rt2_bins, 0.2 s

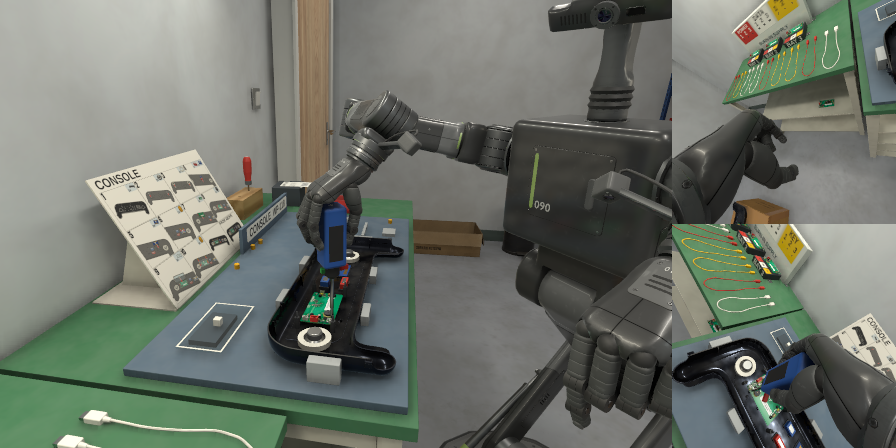R 502 -101 188, -1 -1 -100, 100 -8 -1, 36, tips 15 21 124, 20 71 126, 4 72 125, -13 72 119, -28 68 109. L 422 312 167, 0 0 -100, -100 0 0, 24, tips 15 -20 125, 15 -74 126, 6 -44 74, -10 -40 66, -21 -39 59. Base. Camera 755 470 428, -39 -86 -32, -91 41 1

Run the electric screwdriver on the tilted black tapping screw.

0 128 128 128 128 128 128 199 128 128 128 128 128 128 128 128 128 128 128 128 128 128 128 128 128 128 128 128 128 190 128 128 128 128 128 128 128 128 128 128 128 128 128 128 128 128 128 128
